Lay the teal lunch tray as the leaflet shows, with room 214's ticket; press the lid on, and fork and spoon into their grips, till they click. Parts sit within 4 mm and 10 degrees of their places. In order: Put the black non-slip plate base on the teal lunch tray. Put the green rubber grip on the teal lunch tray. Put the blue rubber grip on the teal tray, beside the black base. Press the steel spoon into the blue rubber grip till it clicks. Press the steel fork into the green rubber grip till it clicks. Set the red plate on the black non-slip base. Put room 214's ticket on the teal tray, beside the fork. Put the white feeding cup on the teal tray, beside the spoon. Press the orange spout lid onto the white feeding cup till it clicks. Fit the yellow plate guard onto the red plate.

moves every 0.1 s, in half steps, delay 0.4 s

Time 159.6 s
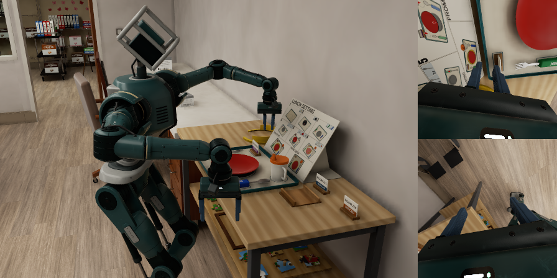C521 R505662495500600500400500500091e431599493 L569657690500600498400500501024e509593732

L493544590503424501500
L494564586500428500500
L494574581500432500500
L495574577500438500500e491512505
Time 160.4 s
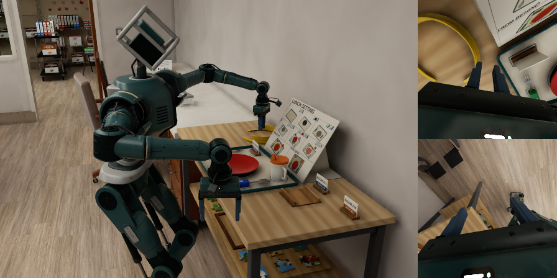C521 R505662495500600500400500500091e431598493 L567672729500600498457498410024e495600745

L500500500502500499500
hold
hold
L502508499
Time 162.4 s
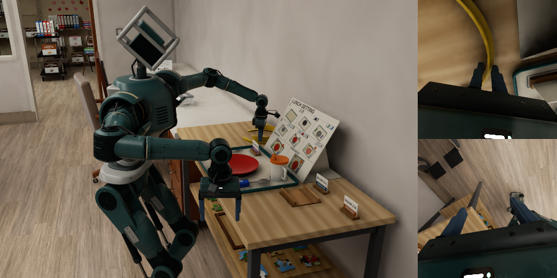C521 R505662495500600500400500500091e431599493 L567690736500600499476499403013e499605743

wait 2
L497488497
L492472490500498500500
L483448477500492500500
L469428458500488500500
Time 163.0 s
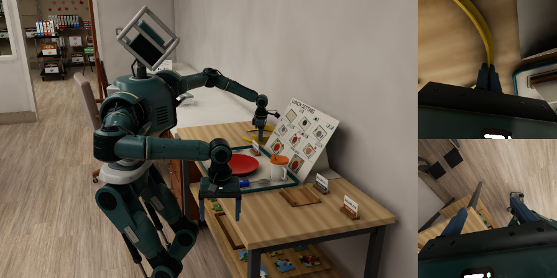C521 R505662495500600500400500500091e431599493 L567690736500600499476499403003e499605743

L455420442500484500500
L445422429500480500500
L441444418501476502500
L439464406501474502500
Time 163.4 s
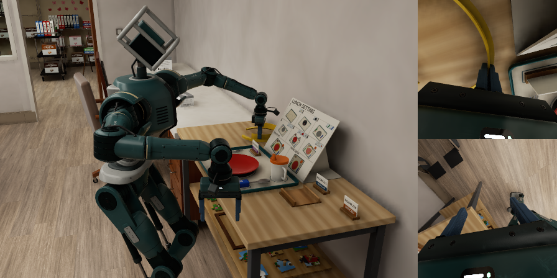C521 R505662495500600500400500500091e431599493 L565684733500600499478499402003e496603745

L437484396498472501500
L439496389498470501500e512492493
L445502384498470501500e533482481
L454504378500470500500
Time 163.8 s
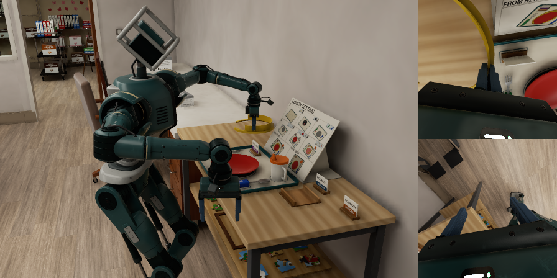C521 R505661495500600500400500500091e431599493 L554668718501600499493499400003e487602750

L464506377500472500500
L472506374498476501500
L482510372498484501500e587478420
L491518373498492501500e588480405
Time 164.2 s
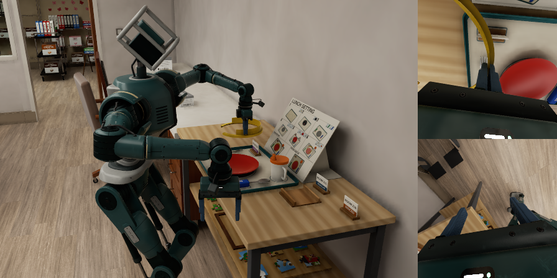C521 R505661495500600500400500500091e431598493 L541666695501600499514499401003e490600749

L499526372498496501500
L504530375
L508532379
L510528389
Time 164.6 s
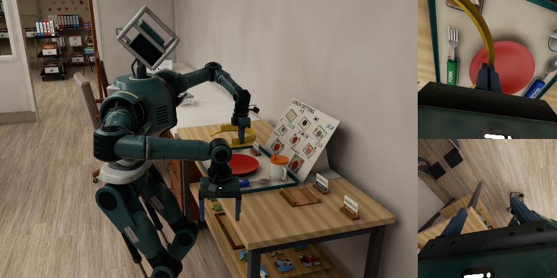C521 R505662495500600500400500500091e431599493 L535667668501600499531499405003e506595736

L508522414e531508413
L507514444
L505508473
hold
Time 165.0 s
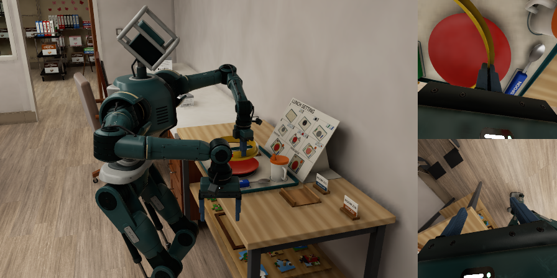C521 R505662495500600500400500500091e431599493 L536673642500600499533499406003e523596712

hold
hold
L501502502501500504500
L501506504499500509500
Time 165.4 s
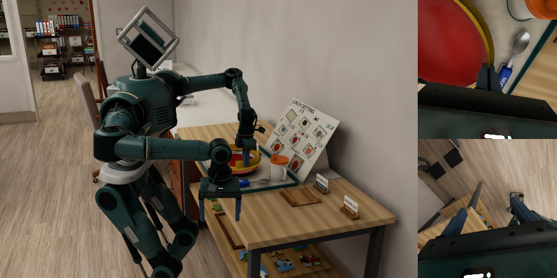C521 R505662495500600500400500500091e431599493 L537677628500600499533499406003e527597699

L501512504498500511500
L500516504499500509500
L496516501
L496512500
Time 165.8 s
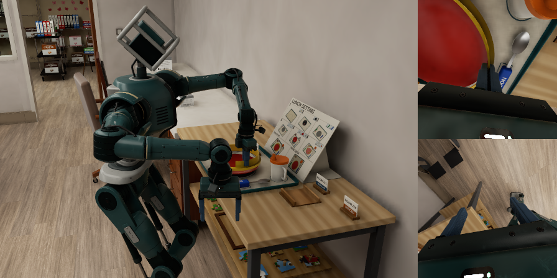C521 R505662495500600500400500500091e431599493 L537677628499600499533499406003e527598699

L496512500502500495500
L496512500503500490500
L497510499503500490500
L499506498
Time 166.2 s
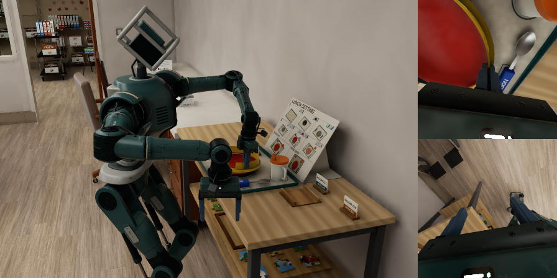C521 R505662495500600500400500500091e431599493 L537680629493600498533500406003e527600699

L500502500501500497500
hold
hold
hold
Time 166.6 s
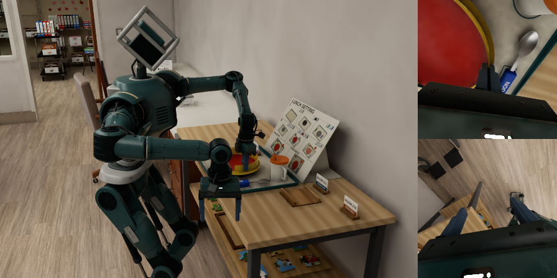C521 R505662495500600500400500500091e431599493 L536682629498600499533500406003e528601698

hold
L500502500500500500516
hold
hold
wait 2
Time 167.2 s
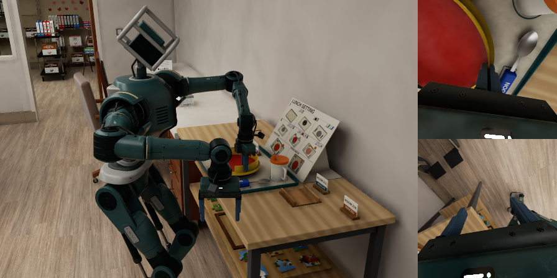C521 R505662495500600500400500500091e431599493 L536683629499600499533500406003e528601698

hold
L500490500
L500478500
L499462503500498500500
L495448508500494500500
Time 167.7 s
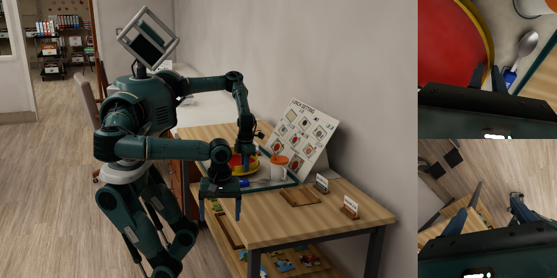C521 R505662495500600500400500500091e431599493 L536683629499600499533500406019e528601698

L483442528500486500500e487462533
L470444550500476500500
L457452574500464500500
L448460588500456500500
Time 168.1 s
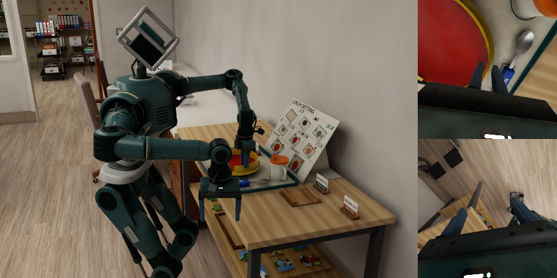C521 R505662495500600500400500500091e431599493 L536677629500600499534500406019e527599699

L445468591502456499500
L447474586503458501500
L462484564501468502500
L475492541500478500500
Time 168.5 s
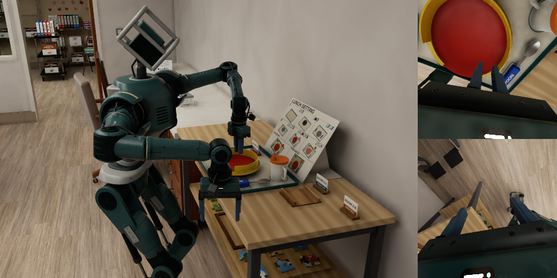C521 R505662495500600500400500500091e431599493 L529665641500600499553499415019e522592711

L488498519
L497500508
L501500502501500502500
L500500500
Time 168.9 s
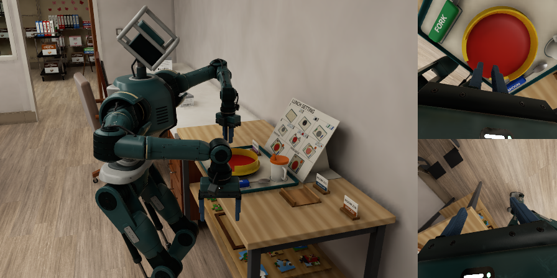C521 R505661496500600500400500500091e431599493 L519661657500600499574499433019e511591730

hold
hold
hold
hold
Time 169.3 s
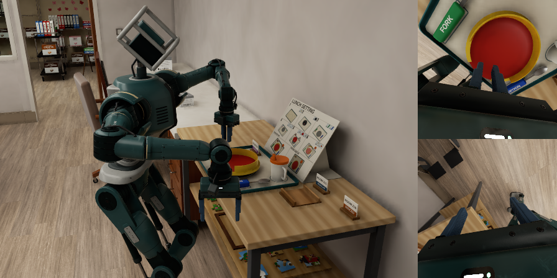C521 R505662495500600500400500500091e431599493 L518660659500600499576499435019e509592732

hold
hold
hold
hold
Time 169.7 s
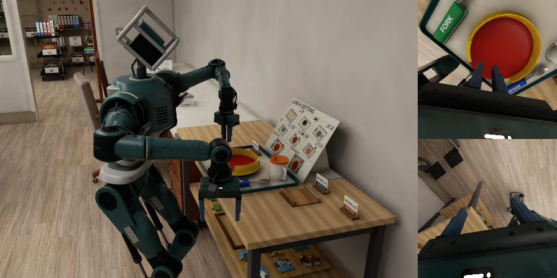C521 R505662495500600500400500500091e431599493 L518660659500600499576500435019e509592732

hold
hold
hold
hold
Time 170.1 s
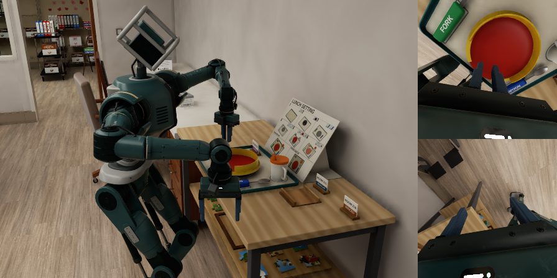C521 R505662495500600500400500500091e431599493 L518660659500600499576500435019e509592732

done
